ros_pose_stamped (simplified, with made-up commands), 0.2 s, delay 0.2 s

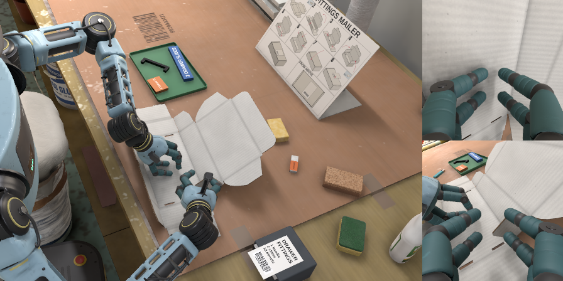R 511 -72 93, 26 87 -42, 91 -36 -20, 29, tips 18 -22 131, 19 23 131, -19 23 131, -19 -23 131. L 467 51 25, 56 -2 -83, 83 11 55, 12, tips 19 15 131, 19 -13 131, -19 -17 132, -19 15 131. Base. Camera 270 -739 1061, 24 62 -75, 96 -28 8
right_pose: {position: {x: 0.5106, y: -0.0721, z: 0.0930}, orientation: {x: -0.727, y: -0.428, z: -0.392, w: 0.367}}
right_gripper: {position: 0.0285}
right_thumb: {thumb_x: 0.0183, thumb_y: -0.0222, thumb_z: 0.1314}
right_index: {index_x: 0.0186, index_y: 0.0225, index_z: 0.1306}
right_middle: {middle_x: -0.0186, middle_y: 0.0232, middle_z: 0.1311}
right_ring: {ring_x: -0.0186, ring_y: -0.0226, ring_z: 0.1313}
left_pose: {position: {x: 0.4667, y: 0.0512, z: 0.0245}, orientation: {x: 0.640, y: 0.711, z: 0.186, w: 0.225}}
left_gripper: {position: 0.0119}
left_thumb: {thumb_x: 0.0186, thumb_y: 0.0146, thumb_z: 0.1311}
left_index: {index_x: 0.0186, index_y: -0.0135, index_z: 0.1305}
left_middle: {middle_x: -0.0186, middle_y: -0.0167, middle_z: 0.1317}
left_ring: {ring_x: -0.0186, ring_y: 0.0149, ring_z: 0.1310}
base: {forward: 0.0000, left: 0.0000, turn_left: 0.000}

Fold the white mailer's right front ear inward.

right_pose: {position: {x: 0.4200, y: -0.1297, z: 0.0995}, orientation: {x: -0.624, y: -0.584, z: -0.377, w: 0.357}}
right_gripper: {position: 0.0283}
right_index: {index_x: 0.0186, index_y: 0.0226, index_z: 0.1306}
right_middle: {middle_x: -0.0186, middle_y: 0.0228, middle_z: 0.1313}
right_ring: {ring_x: -0.0186, ring_y: -0.0226, ring_z: 0.1315}
left_pose: {position: {x: 0.4661, y: 0.0505, z: 0.0122}, orientation: {x: 0.640, y: 0.713, z: 0.180, w: 0.224}}
left_gripper: {position: 0.0485}
left_thumb: {thumb_x: 0.0186, thumb_y: 0.0146, thumb_z: 0.1312}
left_index: {index_x: 0.0186, index_y: -0.0504, index_z: 0.1335}
left_middle: {middle_x: -0.0186, middle_y: -0.0357, middle_z: 0.1347}
left_ring: {ring_x: -0.0186, ring_y: 0.0150, ring_z: 0.1311}
